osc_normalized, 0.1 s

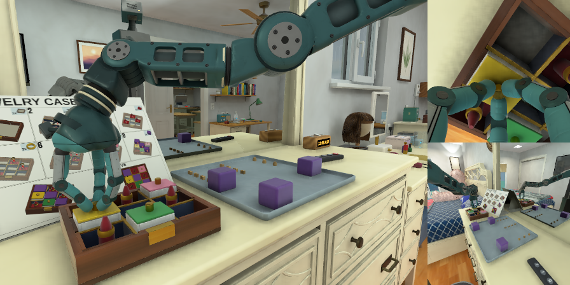R 423 516 79, 1 -1 -100, 9 -100 1, 9, tips 0 -13 152, 11 6 152, -11 6 152. Base. Camera -12 586 238, 79 -59 -15, -60 -80 -2

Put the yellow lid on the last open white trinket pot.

[0.000, 0.000, -0.004, 0.000, 0.000, 0.000, 1.00, 0.000, 0.000, 0.000, 0.000, 0.000, 0.000, 0.000, 0.000, 0.000, 0.000, 0.000, 0.000]
